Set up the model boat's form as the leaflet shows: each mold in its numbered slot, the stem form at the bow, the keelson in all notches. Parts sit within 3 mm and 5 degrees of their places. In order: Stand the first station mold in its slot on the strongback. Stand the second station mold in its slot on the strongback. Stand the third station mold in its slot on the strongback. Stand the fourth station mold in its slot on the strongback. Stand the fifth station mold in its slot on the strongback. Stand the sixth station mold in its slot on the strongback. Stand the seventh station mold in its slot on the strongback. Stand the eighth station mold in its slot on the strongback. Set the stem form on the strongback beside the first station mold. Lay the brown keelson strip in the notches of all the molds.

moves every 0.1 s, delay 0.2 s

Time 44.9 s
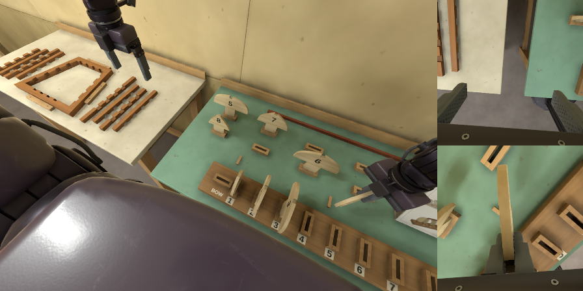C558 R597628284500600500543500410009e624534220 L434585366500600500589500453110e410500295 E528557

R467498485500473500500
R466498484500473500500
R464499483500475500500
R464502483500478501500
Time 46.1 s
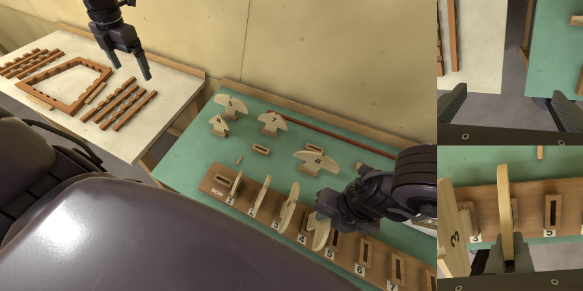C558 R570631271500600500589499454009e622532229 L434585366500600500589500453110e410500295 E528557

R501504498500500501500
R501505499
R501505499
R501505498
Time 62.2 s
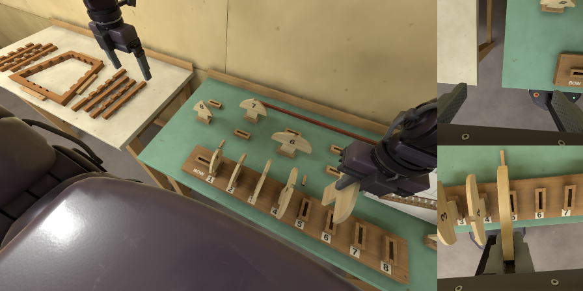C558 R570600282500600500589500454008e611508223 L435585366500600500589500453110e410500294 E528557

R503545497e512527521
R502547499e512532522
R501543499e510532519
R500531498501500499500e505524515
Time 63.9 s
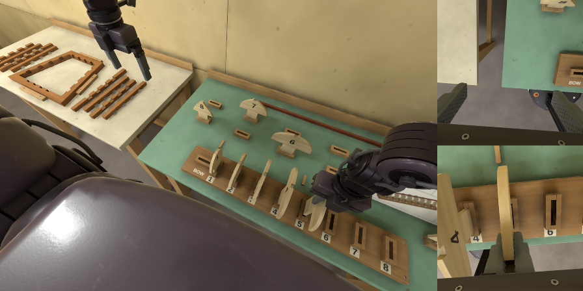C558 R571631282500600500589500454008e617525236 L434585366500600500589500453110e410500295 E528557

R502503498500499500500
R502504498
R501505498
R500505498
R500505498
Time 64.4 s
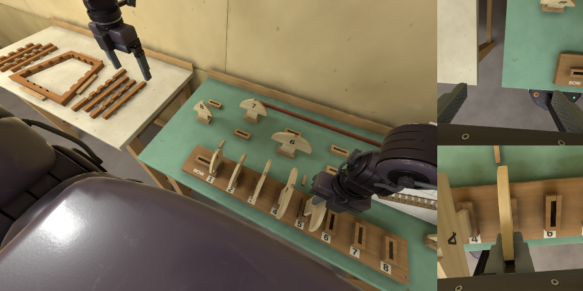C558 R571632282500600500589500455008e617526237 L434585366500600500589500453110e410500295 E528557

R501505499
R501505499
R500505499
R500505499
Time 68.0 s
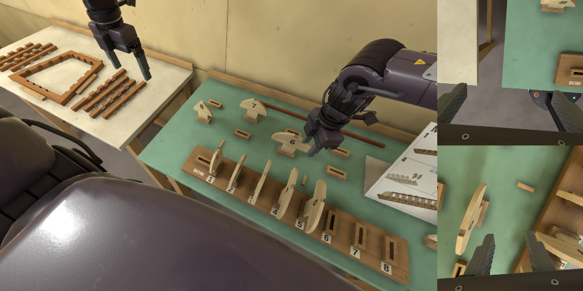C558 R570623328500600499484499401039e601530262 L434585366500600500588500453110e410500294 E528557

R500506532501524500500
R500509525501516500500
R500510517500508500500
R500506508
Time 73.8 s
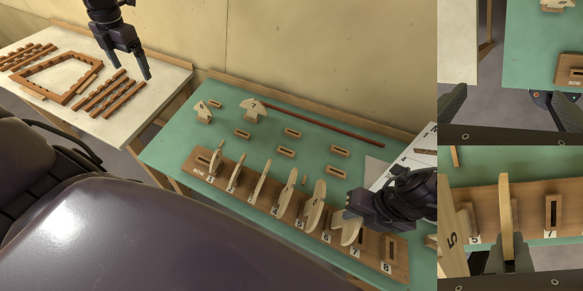C558 R590632272500600501589500454009e625533214 L434585366500600500589500453110e410500295 E528557

R500505499e502509502
R500505499e501506502
R500505499e501505502
R500505499
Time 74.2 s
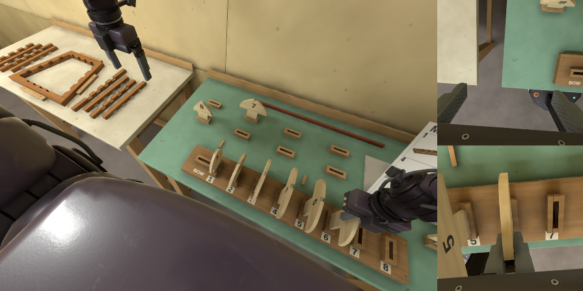C558 R590635272500600500589501454009e625536215 L434585366500600500589500453110e410500295 E528557

R500505499
R499505499
R499505499
Re501504501
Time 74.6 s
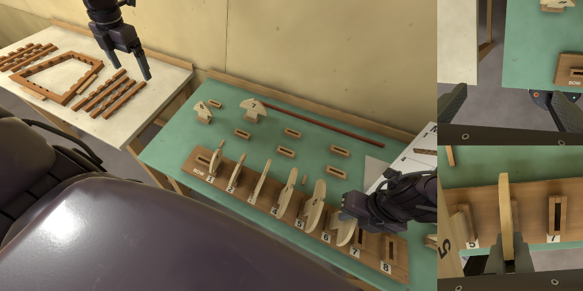C558 R590638273500600500589500454009e626537215 L434585366500600500589500453110e410500295 E528557

R500502499
hold
hold
R500502499500500500531
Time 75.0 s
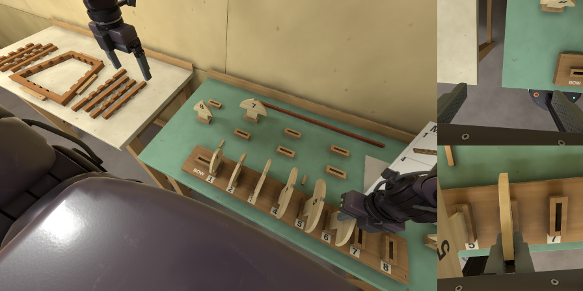C558 R590638273500600501589500454009e626538216 L435585367500600500589500453110e410500295 E528557

R500501499
hold
hold
hold
hold
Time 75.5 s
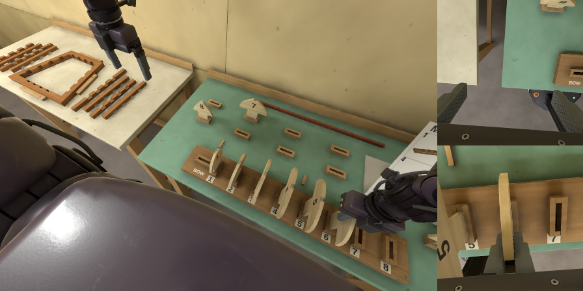C558 R590638273500600500589500454030e626538216 L434585366500600500589500453110e410500295 E528557

hold
hold
hold
hold
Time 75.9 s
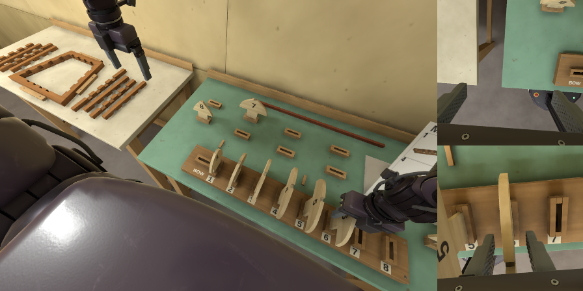C558 R590638273500600500589500454040e626538216 L434585366500600500589500453110e410500295 E528557

R500487499
R499473500
R497460504500502500500
R493455512500506500500
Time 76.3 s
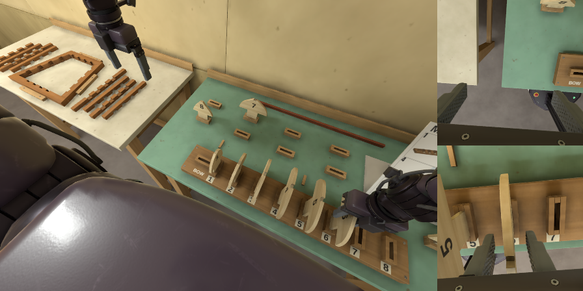C558 R589632273500600501589500454040e625536214 L434585366500600500589500453110e410500295 E528557

R487466525500514500500
R481483537500521500500e488480543
R480495541499524501500e483479549
R481499539500525500500e482485545
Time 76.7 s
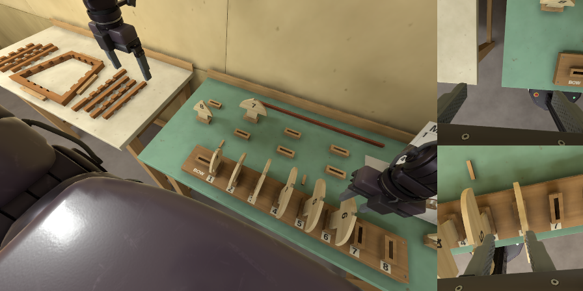C558 R584618284500600501578500437040e622528224 L434585367500600500589500453110e410500295 E528557

R481501537501525500500e482495542
R481503536501525500500
R482505535500525500500
R482506536500525500500
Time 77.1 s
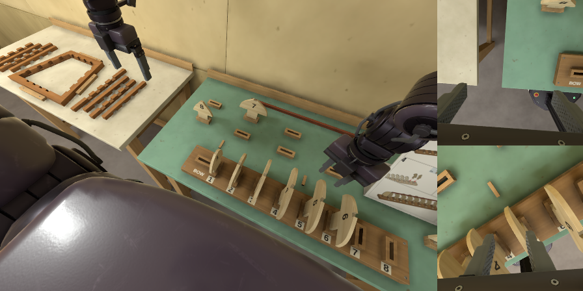C558 R574619303501600500544500410040e614525242 L434585366500600500588500453110e410500294 E528557

R482506537501525500500
R482506537501525500500
R482506536501525500500e474509532
R482506535501525500500e469503530
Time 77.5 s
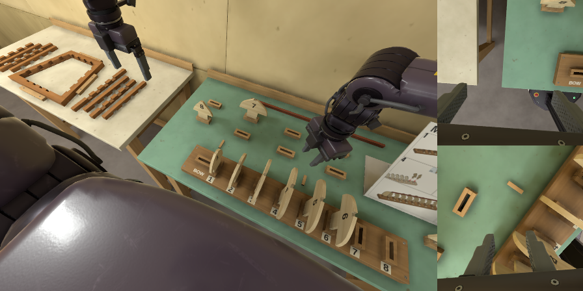C558 R567622318501600500511500401040e604529258 L434585366500600500589500453110e410500294 E528557

R482506536501525500500e466505529
R483506537501525500500e465511528
R482507537501523500500
R482507537501519500500
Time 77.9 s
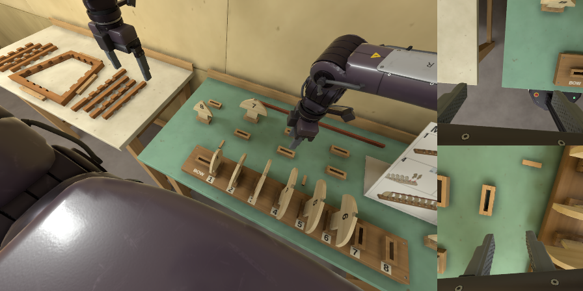C558 R559625335500600500472500404040e590532271 L435585366500600500589500453110e410500294 E528557

R485505529501511500500
R490502518501505500500
R496500508
hold
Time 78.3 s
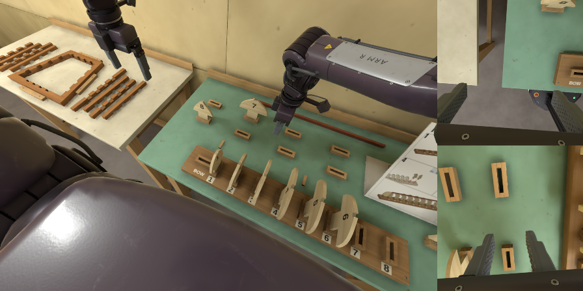C558 R552627349501600500453500412040e575538279 L435585366500600500589500453110e411500293 E528557

hold
hold
hold
hold
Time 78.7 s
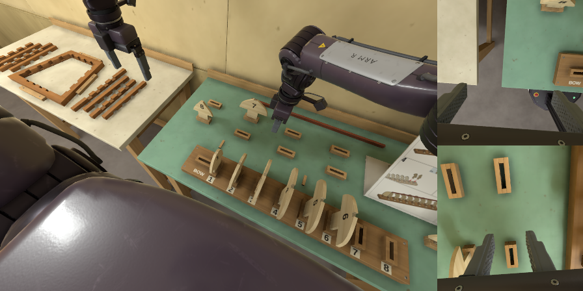C558 R552627349500600501453501411040e574538280 L435585366500600500588500453110e410500294 E528557

B503502500
B510510500
B520521500
B530530500
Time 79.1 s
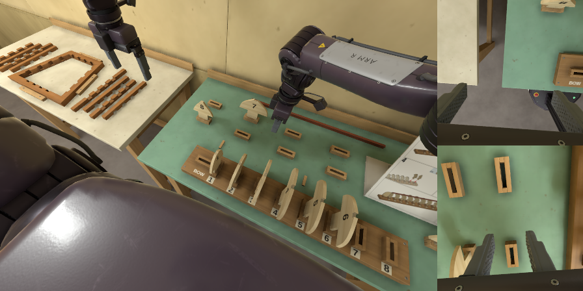C558 R551627350500600501454501411040e573539281 L435584366500600500589500453110e410500296 E528557

R498502504499500500500 B537536501
B540540501
B539539501
B535534500
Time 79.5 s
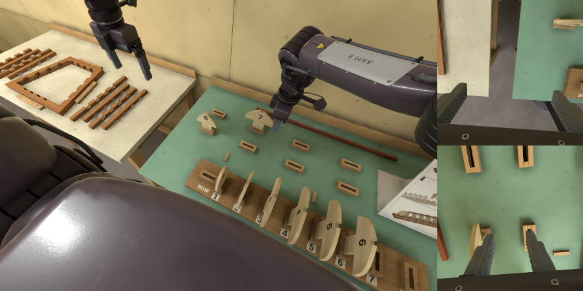C558 R552628349500600500454500411040e573539280 L435585367500600499589500454110e411500294 E528557

B527527500
B517518500
B507508500
hold
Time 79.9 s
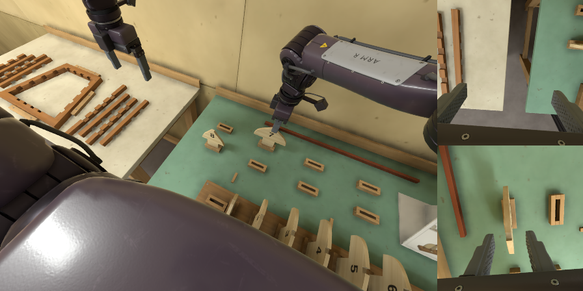C558 R552628348500600500454500411040e576538277 L435585365500600499588500453110e411499291 E528557

hold
hold
hold
hold
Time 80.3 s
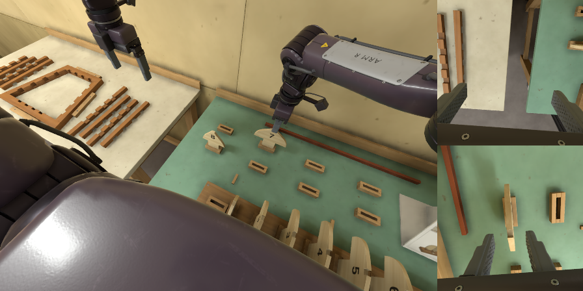C558 R552627349500600501454501411040e574538280 L435584366500600500588500453110e410500295 E528557

hold
hold
hold
hold
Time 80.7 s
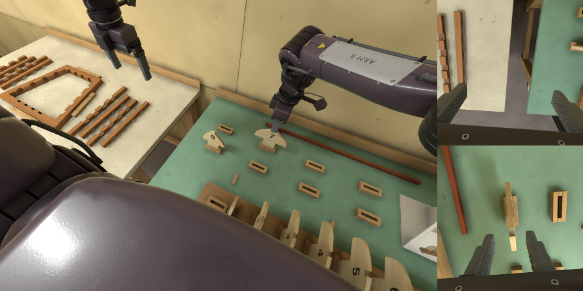C558 R552628349500600500454500411040e574538279 L435585366500600500589500453110e411500293 E528557

R499510498500500500488
R497522499500499500500
R497530499
R500532498
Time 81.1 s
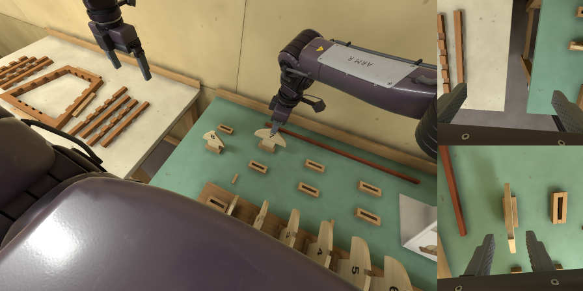C558 R551634349500600500454500411037e573541280 L435585366500600500589500453110e410500294 E528557

R501527498
R501519498
R500509498
R500502498
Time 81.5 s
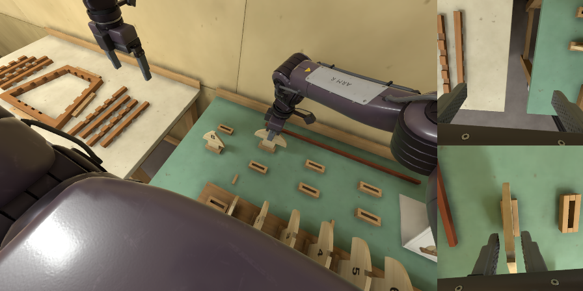C558 R551644349500600500454500411028e572549281 L435585366500600500588500453110e410500294 E528557

hold
R500499497500500500472
hold
hold
hold
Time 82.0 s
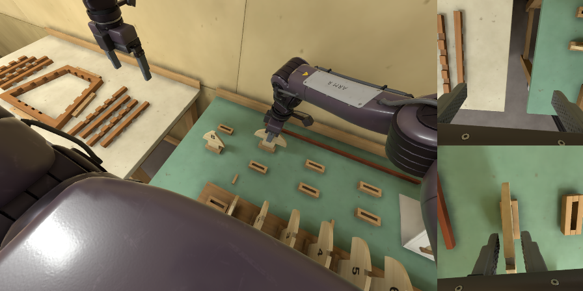C558 R551645349500600500454500411028e572549281 L435585366500600500589500453110e410500294 E528557

hold
hold
hold
hold
